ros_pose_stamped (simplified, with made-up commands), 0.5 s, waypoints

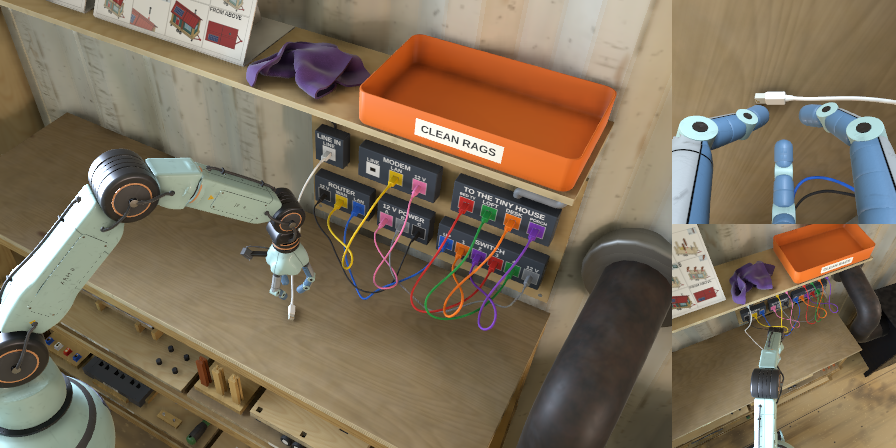R 484 -266 83, 2 1 -100, 100 -2 2, 31, tips 0 -24 147, 21 12 147, -21 12 147. Base. Camera -338 -902 1298, 61 38 -70, 52 -85 0
pose: {position: {x: 0.4844, y: -0.2663, z: 0.0833}, orientation: {x: 0.713, y: 0.702, z: 0.011, w: 0.002}}
gripper: {position: 0.0314}
thumb: {thumb_x: 0.0000, thumb_y: -0.0235, thumb_z: 0.1466}
index: {index_x: 0.0206, index_y: 0.0119, index_z: 0.1470}
middle: {middle_x: -0.0208, middle_y: 0.0116, middle_z: 0.1467}
base: {forward: 0.0000, left: 0.0000, turn_left: 0.000}

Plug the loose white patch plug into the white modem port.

pose: {position: {x: 0.4756, y: -0.2659, z: 0.0156}, orientation: {x: 0.664, y: 0.748, z: 0.002, w: 0.000}}
gripper: {position: 0.0313}
thumb: {thumb_x: 0.0000, thumb_y: -0.0238, thumb_z: 0.1465}
index: {index_x: 0.0205, index_y: 0.0119, index_z: 0.1470}
middle: {middle_x: -0.0207, middle_y: 0.0115, middle_z: 0.1468}
